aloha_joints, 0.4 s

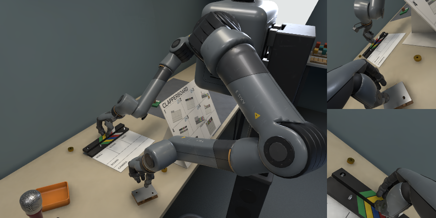R joints 58 11 -107 65 15 -52 116, 562 80 43, 7 4 -100, 100 -1 7, 9, tips 18 34 122, 24 56 122, 6 64 125, -14 43 56. L joints -57 40 -18 130 14 -26 -1, 221 264 77, -1 0 -100, -92 39 0, 16, tips 17 -31 124, 25 -63 125, 6 -63 125, -13 -40 67. Torso joints 855. Base. Camera -115 779 711, 41 -77 -49, -87 -49 4
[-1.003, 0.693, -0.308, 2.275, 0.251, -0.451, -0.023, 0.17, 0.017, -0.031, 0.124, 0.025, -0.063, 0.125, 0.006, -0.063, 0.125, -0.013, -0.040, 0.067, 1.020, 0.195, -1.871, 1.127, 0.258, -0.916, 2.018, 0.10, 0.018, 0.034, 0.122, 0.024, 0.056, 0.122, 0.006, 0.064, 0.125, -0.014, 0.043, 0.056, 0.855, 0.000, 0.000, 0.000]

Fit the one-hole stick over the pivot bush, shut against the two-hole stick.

[-1.003, 0.693, -0.308, 2.275, 0.251, -0.451, -0.023, 0.17, 0.016, -0.031, 0.124, 0.025, -0.063, 0.125, 0.006, -0.063, 0.125, -0.013, -0.040, 0.067, 1.008, 0.179, -1.875, 1.093, 0.251, -0.899, 2.020, 0.00, 0.018, 0.043, 0.119, 0.025, 0.057, 0.123, 0.006, 0.057, 0.122, -0.013, 0.043, 0.056, 0.855, 0.000, 0.000, 0.000]
